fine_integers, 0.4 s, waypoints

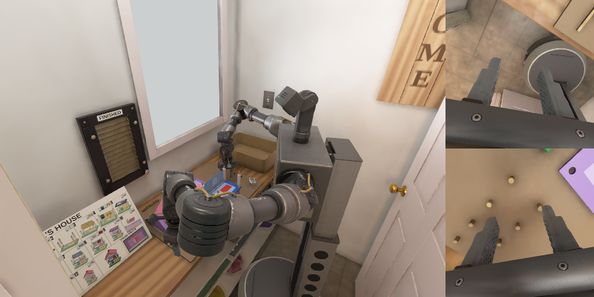R 420 -299 80, 0 0 -100, 83 56 0, 54. L 448 371 241, 0 -1 -100, -10 -99 1, 46. Base. Camera 177 836 924, 20 -85 -48, -97 -23 -1
42001,-29860,8038,-14700,-27727,9,5358,44752,37132,24126,31275,-1644,-2,4620,0,0,0

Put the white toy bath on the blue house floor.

41927,-30211,7921,-14699,-27711,-33,5358,44916,36764,24208,31308,-1653,-16,4620,6,0,-1921
